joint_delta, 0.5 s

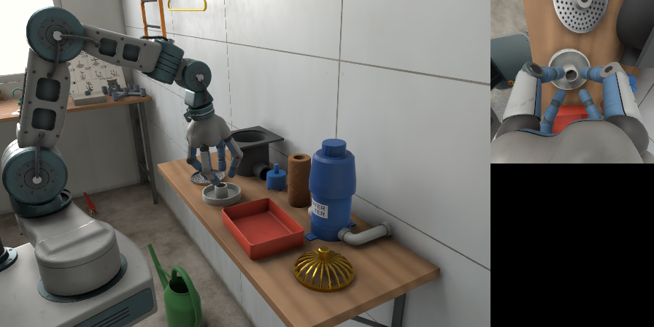R joints -91 103 12 108 -2 50 44, 456 94 76, 19 -2 -98, 57 -81 13, 44, tips 0 -32 158, 32 0 158, 0 32 158, -32 0 158. Torso joints 528. Base. Camera -103 -670 484, 60 70 -38, 75 -66 -4

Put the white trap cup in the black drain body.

R559432592413520604493499i500500500m500500500r500500500 B500500500
